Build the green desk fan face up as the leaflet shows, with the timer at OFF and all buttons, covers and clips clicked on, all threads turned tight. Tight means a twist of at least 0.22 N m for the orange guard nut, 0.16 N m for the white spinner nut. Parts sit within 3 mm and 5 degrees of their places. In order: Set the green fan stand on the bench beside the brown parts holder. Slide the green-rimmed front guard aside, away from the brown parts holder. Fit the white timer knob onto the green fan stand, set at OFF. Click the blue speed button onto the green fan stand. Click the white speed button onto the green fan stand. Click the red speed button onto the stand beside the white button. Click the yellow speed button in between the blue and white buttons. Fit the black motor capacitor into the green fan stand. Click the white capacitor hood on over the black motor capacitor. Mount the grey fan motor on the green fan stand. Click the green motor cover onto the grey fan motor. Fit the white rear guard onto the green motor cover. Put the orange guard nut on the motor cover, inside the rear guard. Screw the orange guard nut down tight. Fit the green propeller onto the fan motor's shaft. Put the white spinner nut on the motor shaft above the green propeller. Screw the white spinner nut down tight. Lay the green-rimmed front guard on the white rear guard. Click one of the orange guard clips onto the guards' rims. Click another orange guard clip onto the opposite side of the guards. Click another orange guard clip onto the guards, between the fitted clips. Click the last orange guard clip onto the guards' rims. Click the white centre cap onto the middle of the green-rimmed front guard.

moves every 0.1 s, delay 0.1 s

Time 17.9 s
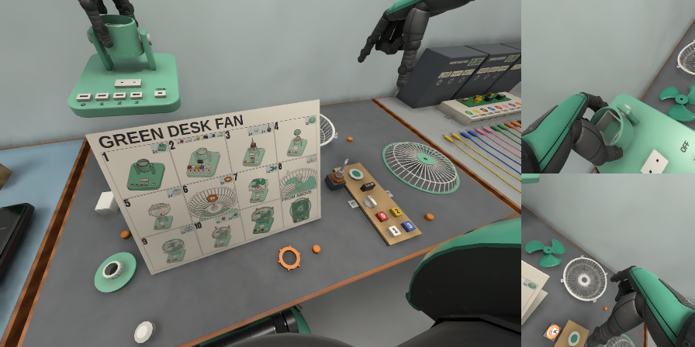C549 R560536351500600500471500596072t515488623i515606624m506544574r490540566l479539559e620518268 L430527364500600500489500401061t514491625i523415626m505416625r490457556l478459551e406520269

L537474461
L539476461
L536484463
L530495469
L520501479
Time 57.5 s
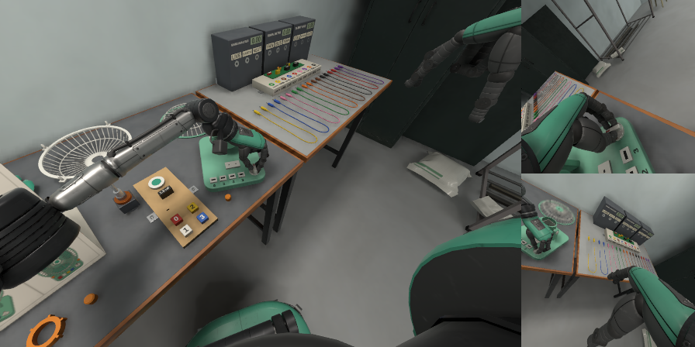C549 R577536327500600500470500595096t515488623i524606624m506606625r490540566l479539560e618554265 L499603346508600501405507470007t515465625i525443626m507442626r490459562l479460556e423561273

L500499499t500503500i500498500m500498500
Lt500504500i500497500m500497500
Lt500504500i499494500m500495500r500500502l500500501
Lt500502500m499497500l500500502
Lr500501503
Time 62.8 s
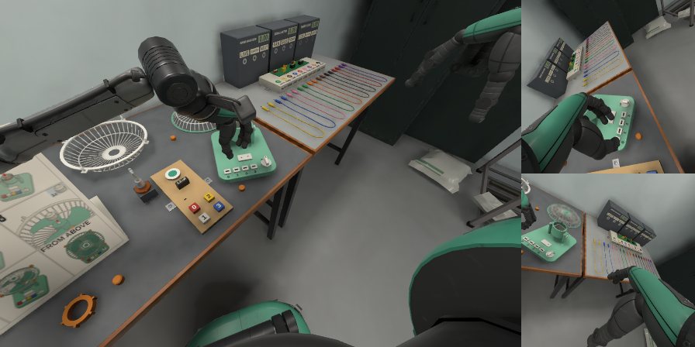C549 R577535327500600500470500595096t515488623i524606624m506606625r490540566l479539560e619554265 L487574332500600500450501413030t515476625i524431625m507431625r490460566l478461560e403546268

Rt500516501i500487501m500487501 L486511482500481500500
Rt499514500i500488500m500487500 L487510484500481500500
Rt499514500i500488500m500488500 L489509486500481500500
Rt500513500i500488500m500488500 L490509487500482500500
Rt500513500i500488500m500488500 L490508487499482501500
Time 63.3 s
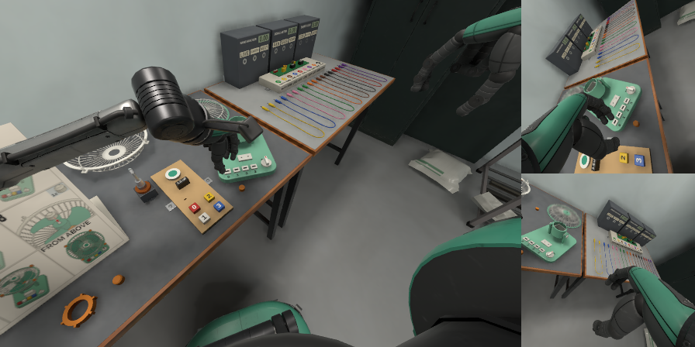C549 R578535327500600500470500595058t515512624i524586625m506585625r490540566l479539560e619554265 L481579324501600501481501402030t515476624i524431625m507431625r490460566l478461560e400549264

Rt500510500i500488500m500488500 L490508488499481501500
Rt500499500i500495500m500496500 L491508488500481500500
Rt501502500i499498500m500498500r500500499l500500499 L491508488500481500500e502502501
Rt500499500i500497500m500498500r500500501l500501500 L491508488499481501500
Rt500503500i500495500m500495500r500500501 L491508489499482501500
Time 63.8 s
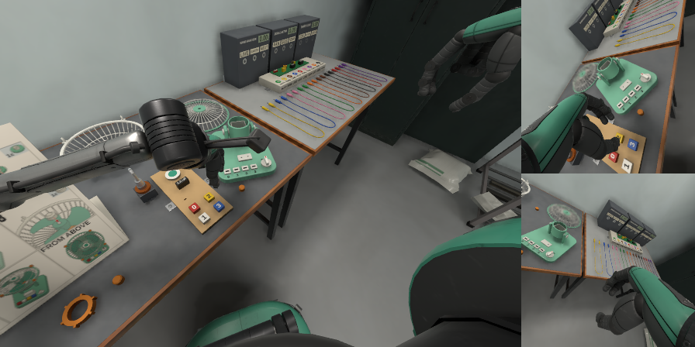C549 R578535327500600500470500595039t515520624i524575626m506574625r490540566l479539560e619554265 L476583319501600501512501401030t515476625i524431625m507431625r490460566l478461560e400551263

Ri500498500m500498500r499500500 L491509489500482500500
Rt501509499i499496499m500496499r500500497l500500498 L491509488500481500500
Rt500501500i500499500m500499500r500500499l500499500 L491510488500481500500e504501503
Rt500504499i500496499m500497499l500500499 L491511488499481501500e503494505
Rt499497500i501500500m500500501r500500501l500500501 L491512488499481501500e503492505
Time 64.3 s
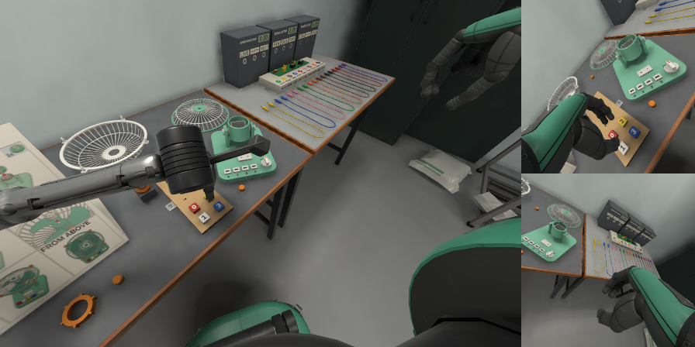C549 R578535327500600500470500595028t516526624i523569625m506569625r490540565l479539559e619553265 L471588312501600501547501412030t515476625i524431625m507431625r490460566l478461560e402553265

Ri500501500r500500501 L491514488499481500500e503494504
L492518490500482500500e503497504
L493521491500483501500e505499504
L496519495500489501500e504499503
L499514498e501497501
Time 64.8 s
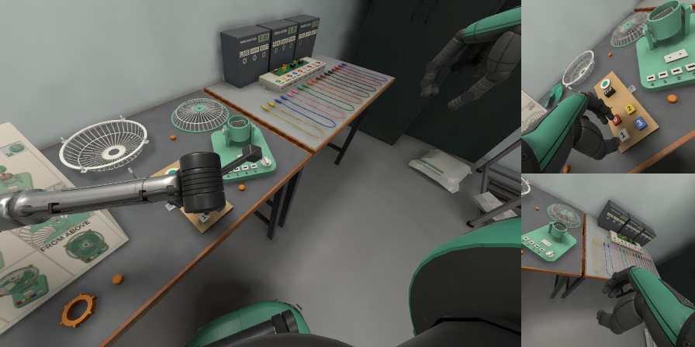C549 R578535327500600500470500595030t515524624i524569625m506569626r490540566l478539560e619554265 L467598307500600501573501432030t515476625i524431625m507431625r490460566l478461560e404551266

L500509500e500498501
L500503500
hold
hold
hold
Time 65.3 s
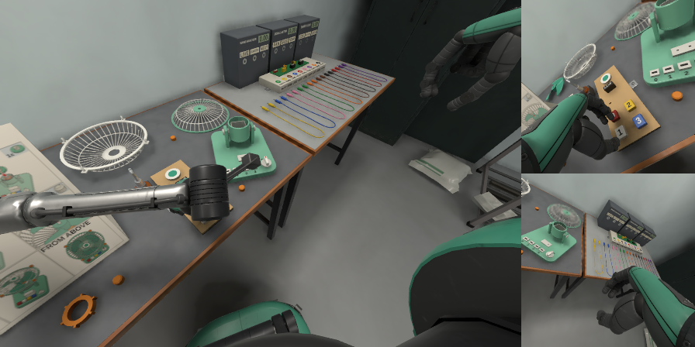C549 R578536327500600500470500595030t515524624i524569625m506569626r490540566l478539560e619554265 L467601307500600501574501432030t515476625i524431625m507431625r490460566l478461560e404551267

hold
R500500500
hold
R499501500
hold
R500500500
hold
L501502500
L502505500499499499500e502498502
L502509500e502494504
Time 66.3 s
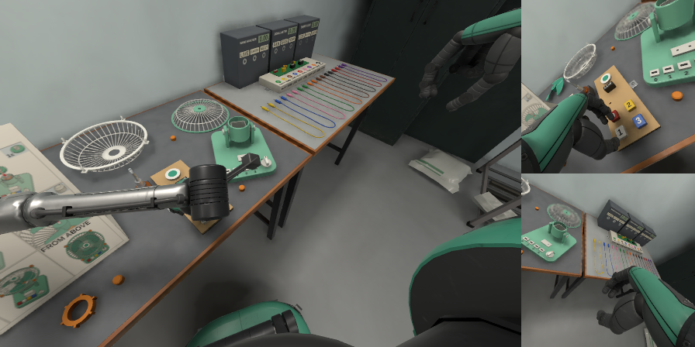C549 R577536327500600500470500595030t515524624i524569625m506569626r490540566l478539560e619554265 L467601307500600501574501432030t515476625i524431625m507431625r490460566l478461560e404551267

L501512500e502491504
L500514500e502493503
L500514500e502494503
L500512500t500494500i500504500m500504500e502497502
L500507500
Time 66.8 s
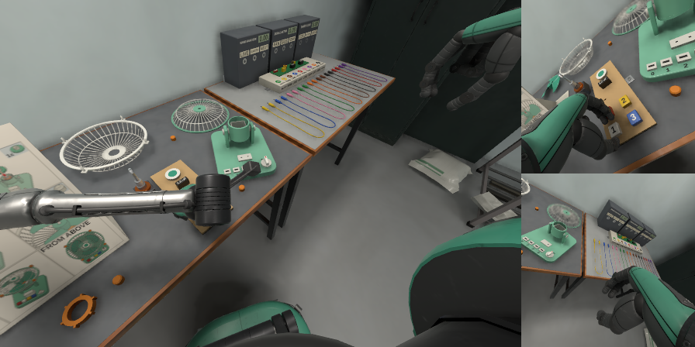C549 R577536327500600500470500595030t515524624i524569625m506569626r490540566l478539560e619554265 L468607307501600500574499433030t515476625i524431625m507431625r490460566l478461560e405548268

Lt500494500i500504500m500504500
Lt500495499
Lt503474490i498512496m499511495r500500498l501499498
Lt506457478i497521492m498520490r500500497
L500498500t506456475i497523490m498522489l501500497
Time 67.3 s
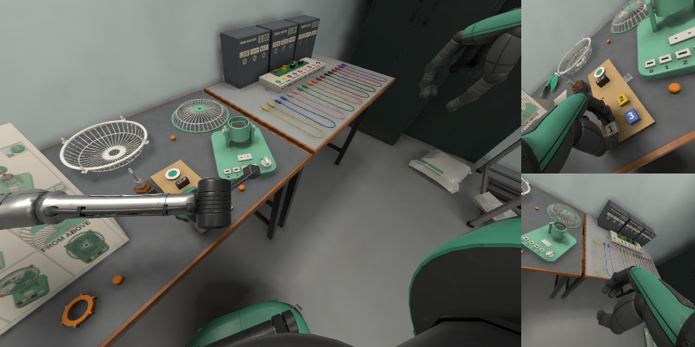C549 R577536327500600500470500595030t515524624i524569625m506569626r490540566l478539560e618554265 L468609307501600500574499433018t515468624i524435625m506435625r490460565l479461559e405548269

L500493500t505458477i497524491r500500497l500500497e500491502
L500491500t505461480i497522492m502520491r500500497e500489503
Lt504469485i495520493m504508497r500500497l500500498
Lt503479491i494519493m503502500r500500497l501499498
Lt503489497i495516496m500501501l501499498
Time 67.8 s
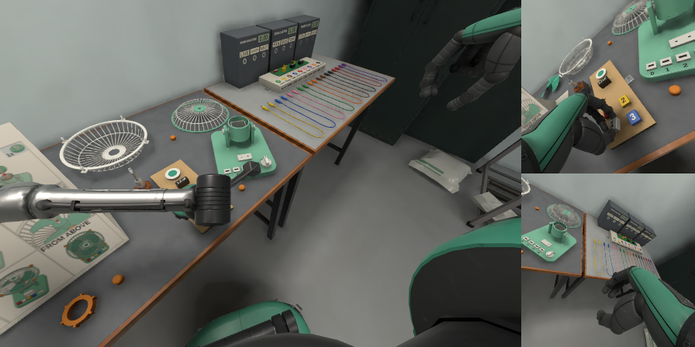C549 R577535327500600500470500595030t515524624i524569625m506569626r490540566l478539560e619554265 L468607307501600500574499433000t514455619i526435626m505448620r491460560l479460555e405545269

Lt502498500i497511497m500498502r499499497l500499498
Lt501502502i498507499m501496503l500500498
Lt501502501m501495502
Lt501505501i499502499m501494502r500500501l500500501
Lt501511502i500496500m500491502r500501504l501501504
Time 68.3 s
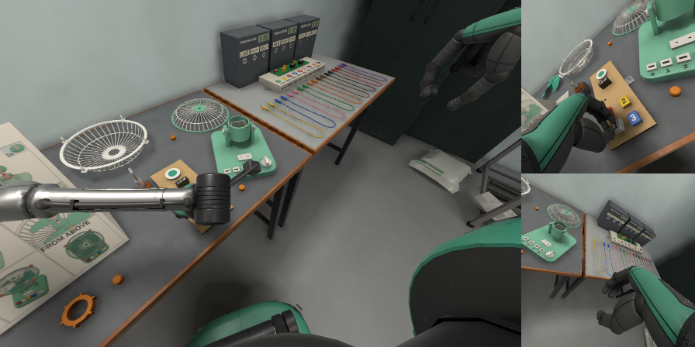C549 R577535327500600500470500595030t515524624i524569625m506569626r490540566l478539560e619554265 L468606307501600500574499433003t514459622i524438625m506443624r490459557l479459552e405544269

Lt500515502i500492500m500489501r500501507l501501507
Lt500515502i501492501
Lt500508500m500496500r500500504
Lt500503500
Lr500500502
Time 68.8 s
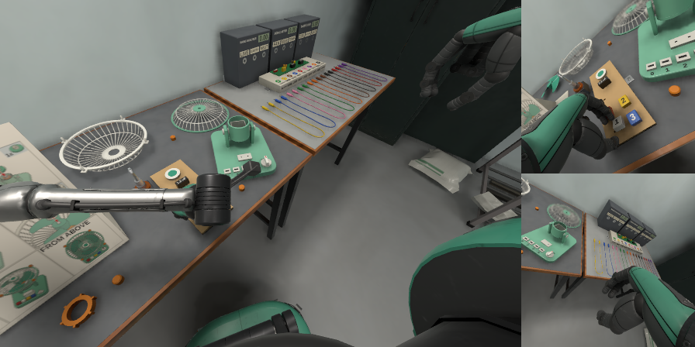C549 R577535327500600500470500595030t515524624i524569625m506569626r490540566l478539560e619554265 L468607307501600500574499433029t515475624i524431626m506431625r490460564l479461559e405545269

L500498500500501500500
L501494503500508500500
L501488506501515500500
L501486507501518500500
L501486506501517500500
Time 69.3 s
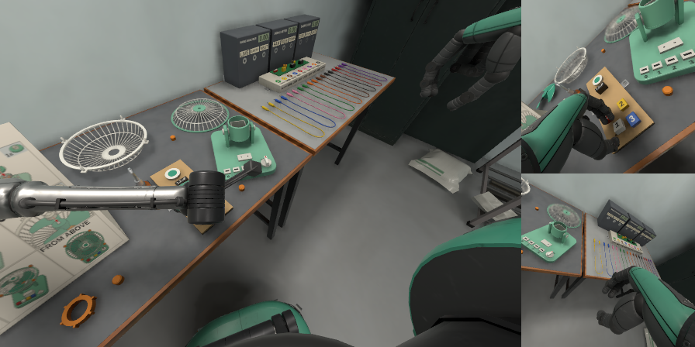C549 R577535327500600500470500595030t515524624i524569625m506569626r490540566l478539560e619554265 L468603308500600500564500423030t515476624i524431626m506431625r490460566l479460559e403542268

L501491504500511500500
hold
hold
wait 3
L499500499
hold
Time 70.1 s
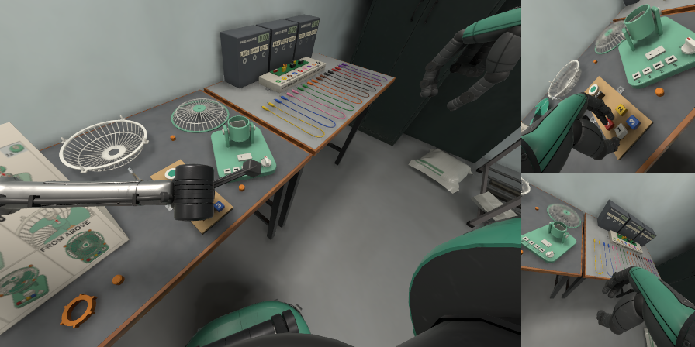C549 R577535327500600500470500595030t515524624i524569625m506569626r490540566l478539560e619554265 L468600310500600500554500416030t515476624i524431626m506431625r490460566l479460559e400539266

hold
hold
L498483499t500505500i500495500m500494500e498489499
L496465499t500511500i500489500m500489500e493481496
L490452498t500515500i500485500m500485500e489476491
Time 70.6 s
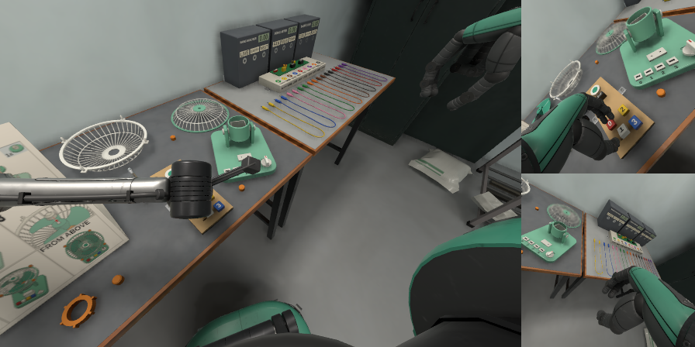C549 R577536327500600500470500595030t515524624i524569625m506569626r490540566l478539560e619554265 L467594309500600500554500416040t515481624i524425626m506425625r490460566l479460559e399535265

L483450496500499500500e485476486
L475450495
L469454494
L463459493
L459464492500499500500
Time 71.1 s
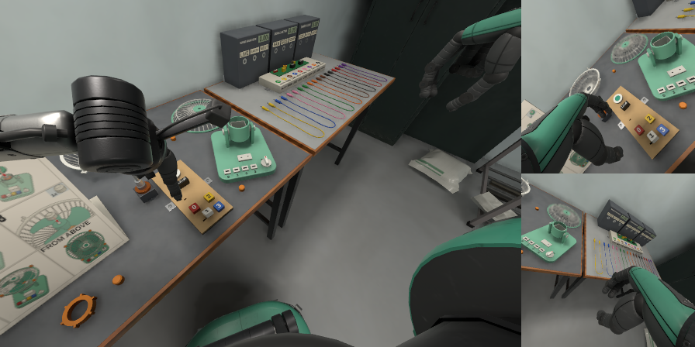C549 R577536327500600500470500595030t515524624i524569625m506569626r490540566l478539560e618554265 L454570307501600501554500416062t515492624i524415626m506415625r490460566l479460559e388525253

L455468491
L453471491e477492453
L450475490499499501500
L450478489
L449480488500499500500
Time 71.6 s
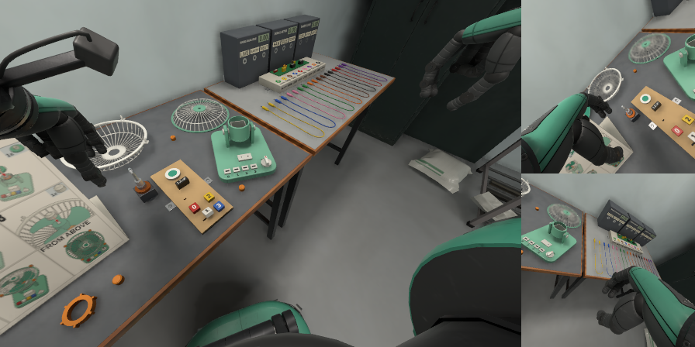C549 R577536327500600500470500595030t515524624i524569625m506569626r490540566l478539560e619554265 L432556302500600500556500417062t515492624i524415626m506415625r490460566l479460559e378523234

L450480486500499500500
L450481484500498500500
L450482482
L450482481
L451482479500499501500
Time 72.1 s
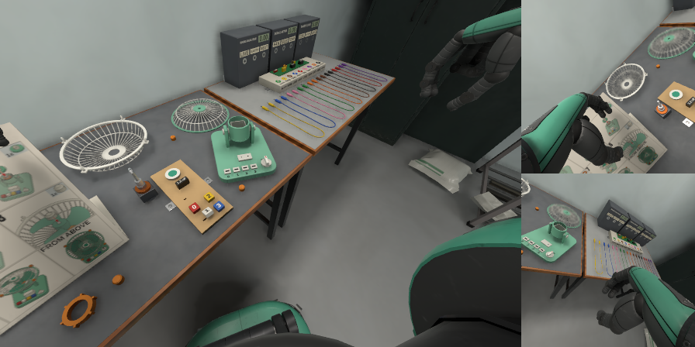C549 R577536327500600500470500595030t515524624i524569625m506569626r490540566l478539560e619554265 L403545293501600501557500418062t515492624i524415626m506415625r490460566l479460559e373527204

L452483478
L452484476500499500500
L452484475500498500500
L453485474
L454485473
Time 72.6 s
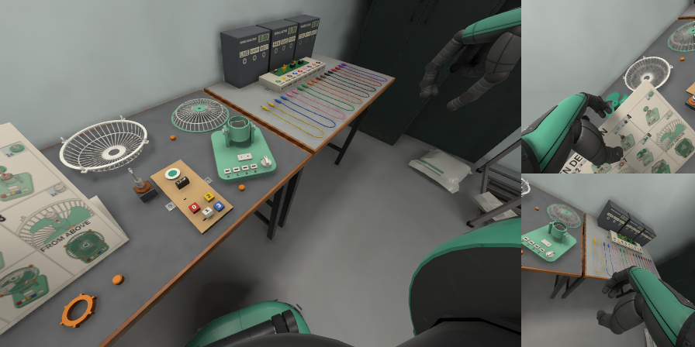C549 R577536327500600500470500595030t515524624i524569625m506569626r490540566l478539560e619554265 L378537281501600501559500419062t515492624i524415626m506415625r490460566l479460559e377530187

L454485472500499500500e505508482
L454485471
L455486471500499501500
L455487470499498501500
L455487470
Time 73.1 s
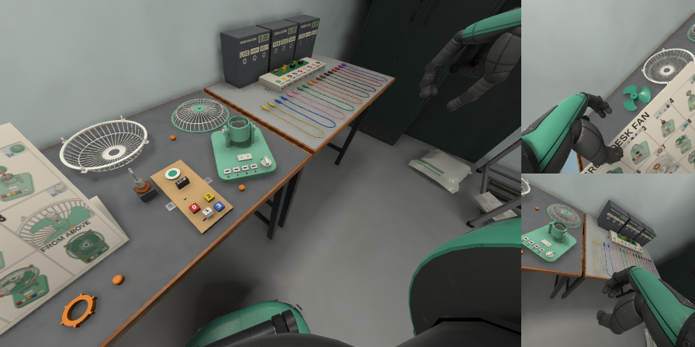C549 R577536327500600500470500595030t515524624i524569625m506569626r490540566l478539560e619554265 L356530267500600501560500420062t515492624i524415626m506415625r490460566l479460559e379532180

L455488469500499500500
L455491469500499500500
L455495468
L455500468500499501500e500503499
L456506468500498501500e501504498
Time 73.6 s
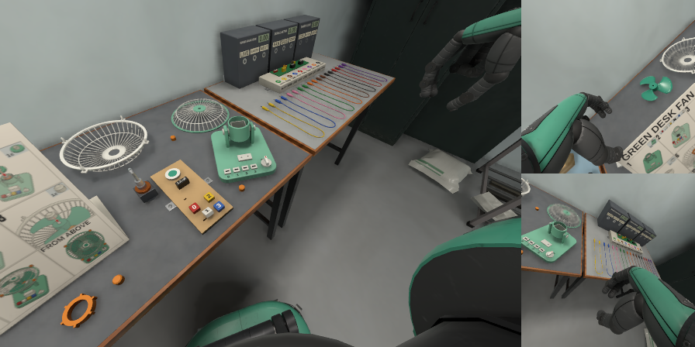C549 R577536327500600500470500595030t515524624i524569625m506569626r490540566l478539560e619554265 L333526251501600500562500421062t515492624i524415626m506415625r490460566l479460559e380532178

L457513469e501503498
L459522471
L462530474500499501500
L467538478
L473543480500499501500
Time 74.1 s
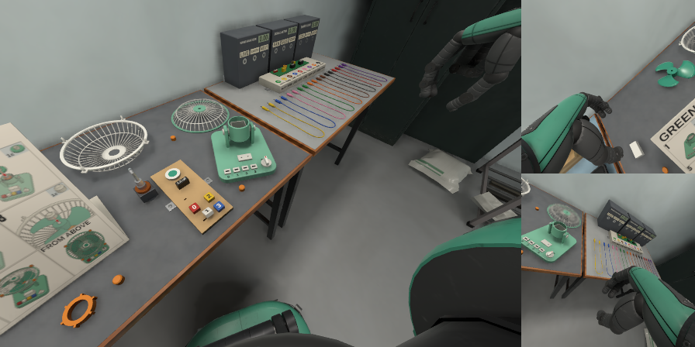C549 R577536327500600500470500595030t515524624i524569625m506569626r490540566l478539560e619554265 L311537236501600501563500423062t515492624i524415626m506415625r490460566l479460559e381534176

L478548484500499501500
L483551487500498500500
L487553490e506510490
L490554493e506511491
Re500500500 L493554495500499501500e506511492
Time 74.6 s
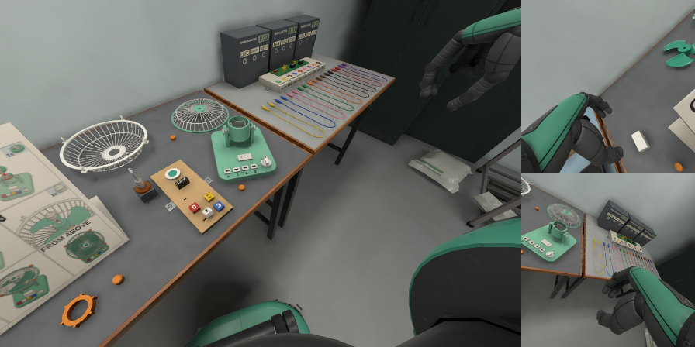C549 R577535327500600500470500595030t515524624i524569625m506569626r490540566l478539560e619554265 L301563229501600500565499424062t515492624i524414626m506415625r490460566l479460559e385537171

L495553497e506510494
L498549498
L499542499
L500525499
hold
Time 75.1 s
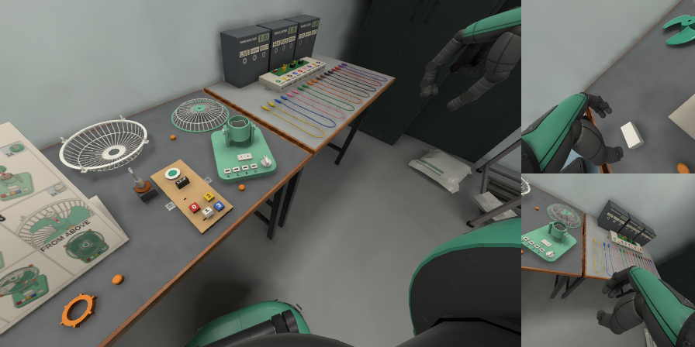C549 R577535327500600500470500595030t515524624i524569625m506569626r490540566l478539560e619554265 L300588227500600500565500424062t515492624i524414626m506415625r490460566l479460559e387542168

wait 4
L500499501
hold
hold
hold
R500497499e499499502 L500497500e500492499
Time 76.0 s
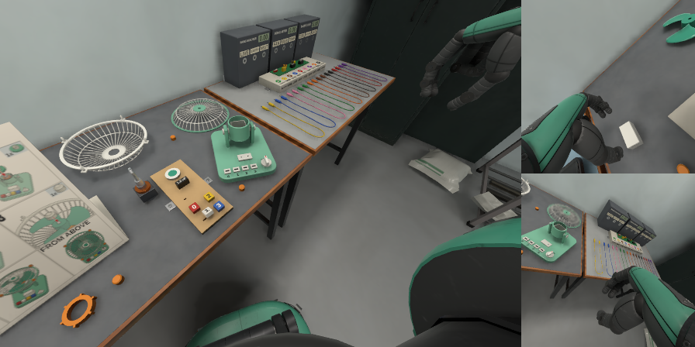C549 R577535327500600500470500595030t515524624i524569625m506569626r490540566l478539560e619554265 L300588228500600500565500424062t515492624i524414626m506415625r490460566l479460559e387542168

R500489499e496495505 L500489499501500500500e499474497
R501480499501500500500e495488506 L500480499e498458496
R501474499e495481506 L500475499e498453497
R500476499e496480505 L501476500e498457499
R499479501e496482504 L500479501e498461500
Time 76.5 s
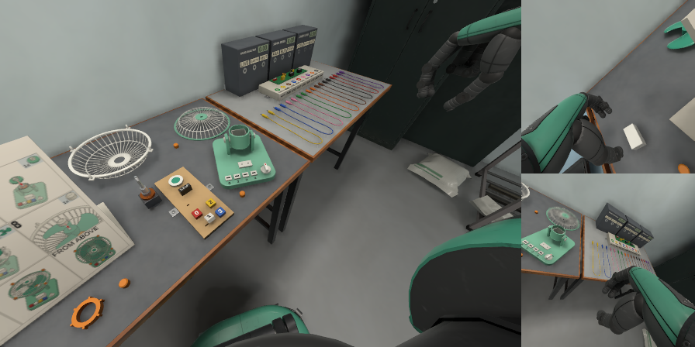C548 R577535329500600501470499595030t515524624i524569625m506569626r490540566l478539560e616556270 L299588230500600501565501424062t515492624i524414626m506415625r490460566l479460559e386535169

R499487502499500500500e494488503 L500486501e497466501
Re494497503 L500495501499499500500e498478502
Le498491502
hold
hold
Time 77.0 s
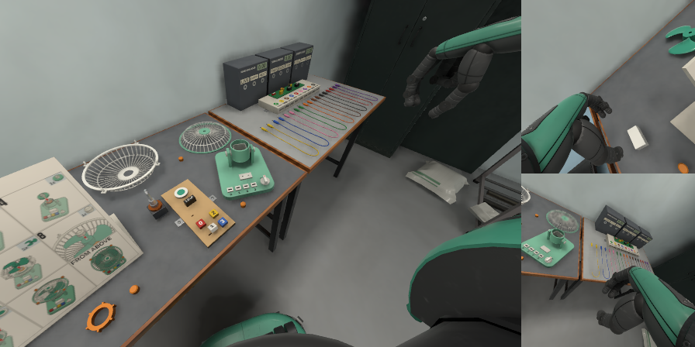C546 R575538333500600500470500595030t515524624i524569625m506569626r490540566l478539560e613560275 L298591233500600500566500425062t515492624i524414626m506415625r490460566l479460559e384530173

hold
R485508501e502499497 L500499499
R469517503
R457523504
R453525505
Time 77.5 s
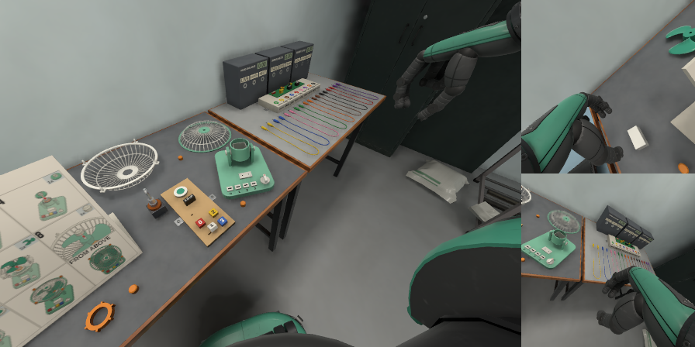C546 R569541333501600500470500595030t515524624i524569625m506569626r490540566l478539560e613559274 L298591233500600500566500425062t515492624i524414626m506415625r490460566l479460559e384529173

R450527505
R452526505
R461520504
R470515503
R474512502
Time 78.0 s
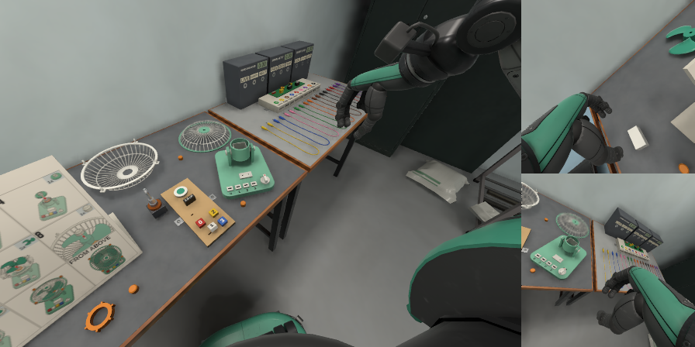C546 R546554335501600500469500595030t515524624i524570625m506569626r490540566l478539560e616551276 L298591233500600500566500425062t515492624i524414626m506415625r490460566l479460559e384529173

R475513501e500477507
R469517501500501501500e486511523
R458523500e468539538
R450526498
R449526495
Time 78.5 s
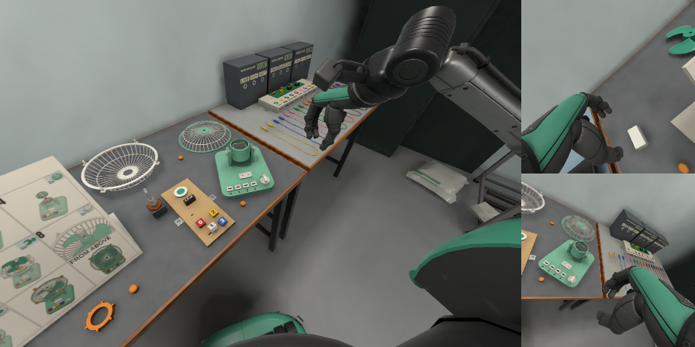C546 R530563336500600500470500595030t515524624i524570625m506569626r490540566l478539560e610550286 L298591233500600500566500425062t515492624i524414626m506415625r490460566l479460559e384529173

R450526491
R451526488
R452526486
R452525485
R453525482500500500500
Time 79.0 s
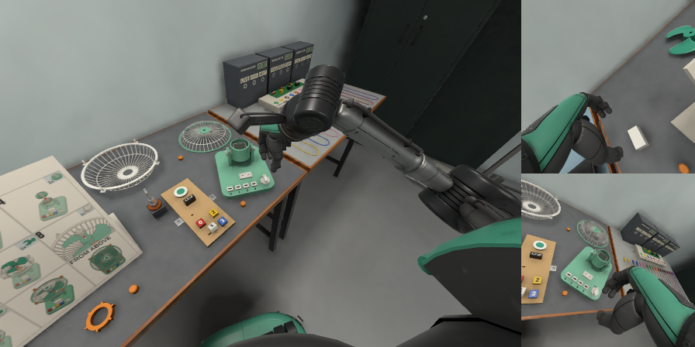C546 R504577331500600500470500595030t515524624i524570625m506569626r490540566l478539560e588566300 L298591233500600500566500425062t515492624i524414626m506415625r490460566l479460559e384529173

R453525480
R454524478
R455524477
R456524475e459512500
R456524475e459510498
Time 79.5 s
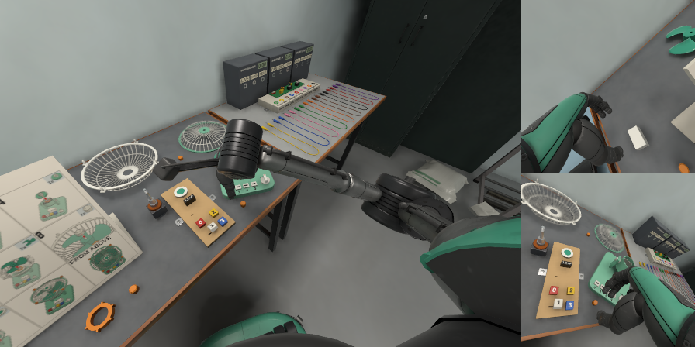C546 R480590321500600500470500595030t515524624i524570625m506569626r490540566l478539560e565576304 L298591233500600500566500425062t515492624i524414626m506415625r490460566l479460559e384529173

R456524475e458510495
R456525475e459510492
R457526475e460509489
R458527476500501500500e462508487
R463530478
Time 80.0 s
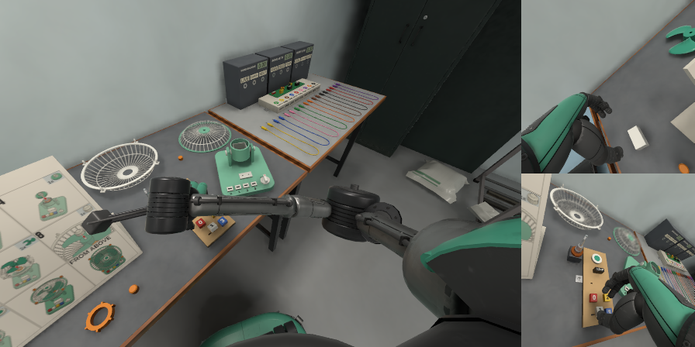C546 R457603308501600500470500595030t515524624i524570625m506569626r490540566l478539560e544581301 L298591233500600500566500425062t515492624i524414626m506415625r490460566l479460559e384529173

R469532482
R482527489
R493519496
R500511499
hold
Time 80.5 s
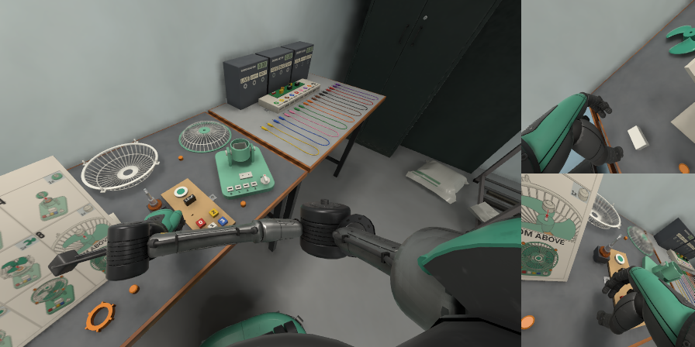C546 R444617300501600500471500596030t515524624i524570625m506569626r490540566l478539560e533584294 L298591233500600500566500425062t515492624i524414626m506415625r490460566l479460559e384529173

hold
hold
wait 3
R500499501
hold
hold
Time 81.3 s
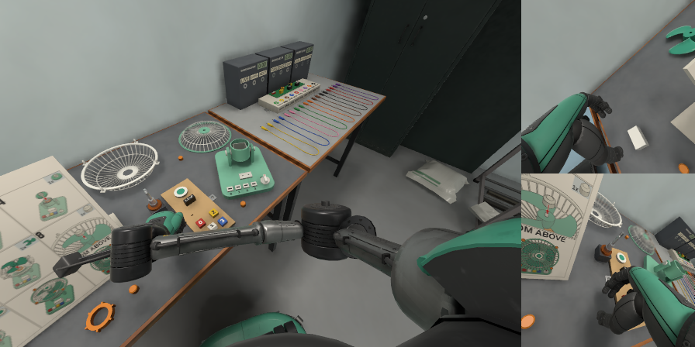C546 R444618300501600500471500596030t515524624i524570625m506569626r490540566l478539560e533585294 L298591233500600500566500425062t515492624i524414626m506415625r490460566l479460559e384529173

hold
R512496508500495500500
R523491516500491500500
R531489522500487501500e543490518
R532489522500484501500
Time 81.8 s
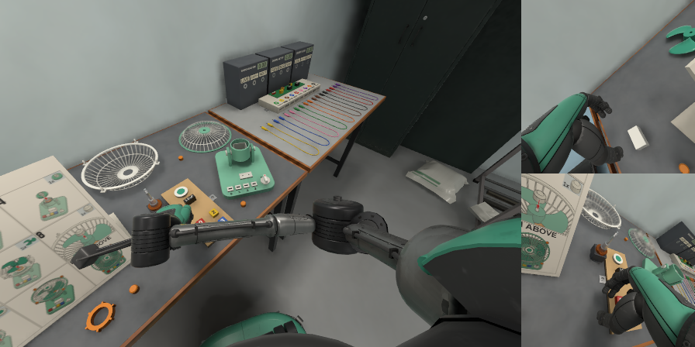C546 R451615306500600500460500592030t515524624i524570625m506569626r490540566l478539560e544583299 L298591233500600500566500425062t515492624i524414626m506415625r490460566l479460559e384529173

R531489522500483500500
R529489520500483499500
R529490521500483500500
R531494522500483500500
R530502521500485500500
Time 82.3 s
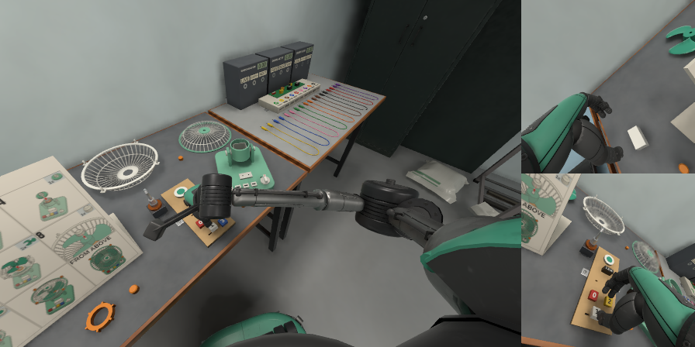C546 R467611317500600501434500575030t515524624i524570625m506569626r490540566l478539560e568576303 L298591233500600500566500425062t515492624i524414626m506415625r490460566l479460559e384530173

R526510518500488500500
R516515511499493500500
R506514504e508498498
R500509500
hold
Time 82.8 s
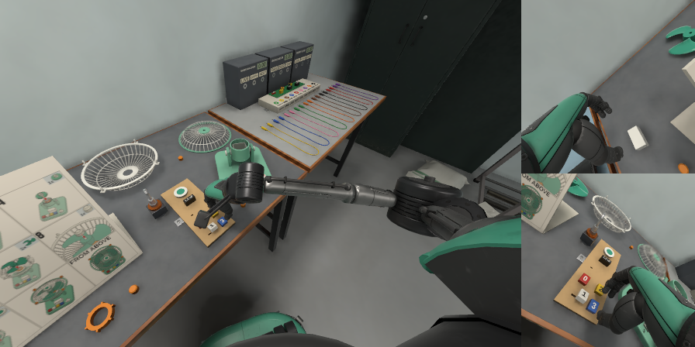C546 R474616322500600500426500567030t515524624i524570625m506569626r490540566l478539560e578573301 L298591233500600500566500425062t515492624i524414626m506415625r490460566l479460559e384529173

hold
hold
R500505496
R500510494
R500514495
R501514498
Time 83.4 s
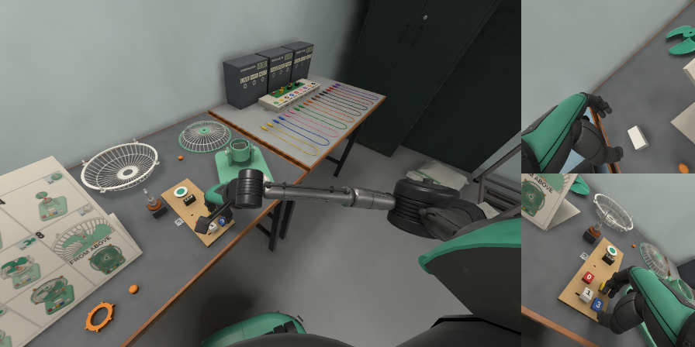C546 R474619320500600500426500567030t515524624i524570625m506569626r490540566l478539560e578574300 L298591233500600500566500425062t515492624i524414626m506415625r490460566l479460559e384529173

R501515499
R500514500t500502500i500498500m500496499
R500509500t500504500i500496500m500494499
R500504500m500495500
Rt500503500i500496500m500501500
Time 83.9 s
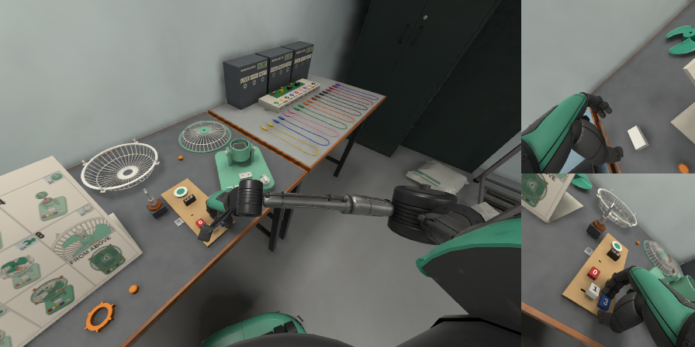C546 R474625320500600500426500567025t515527624i524567625m506566625r490540566l478539560e578576299 L298591233500600500566500425062t515492624i524414626m506415625r490460566l479460559e384529173

Rt500503500i500501500m500501500
R501501499500500500500t500499500i500501500m500499500
R501500500t500504499i500497499m500496499r500500499l501500499
R500496500t501509498i499493499m500493498r500500497l501500497
R500492500t501513496i499492498m499491497
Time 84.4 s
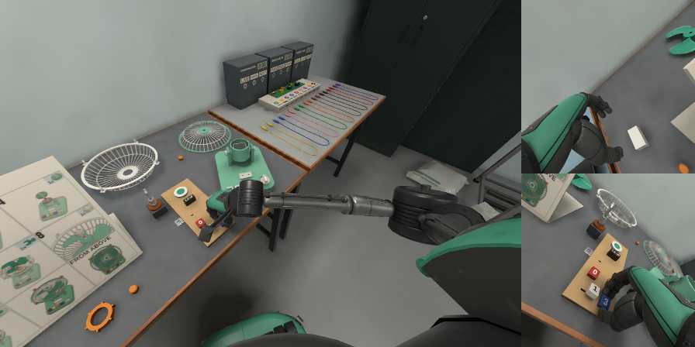C546 R474625320500600500426500567021t515530624i524566625m507565625r490540565l479539558e578576299 L298591233500600500566500425062t515492624i524414626m506415625r490460566l479460559e384529173

R500493499r500500497l501500497
Rt501513496i499493498r500500497
Rr500500497l500500498
R500499500r500500497l500500498
R501498502r500500497l500500498
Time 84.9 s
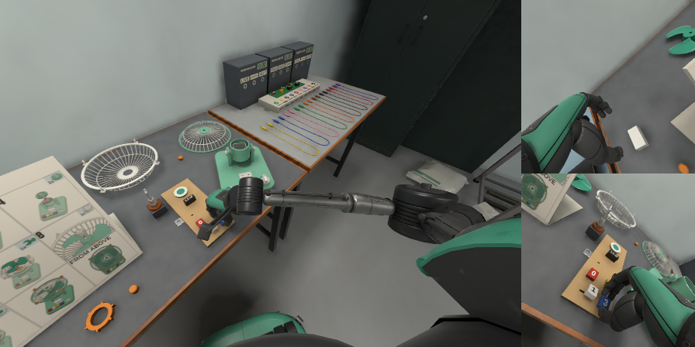C546 R474623320500600500426500567019t515530623i523565625m506564625r490540561l479539555e578576299 L298591233500600500566500425062t515492624i524414626m506415625r490460566l479460559e384529173

R507493513500504500500
R514488525500508500500r500501498l500501498
R520483534500512500500
R523481538500515500500e509486505
R523480540500517500500r499501499l500501499
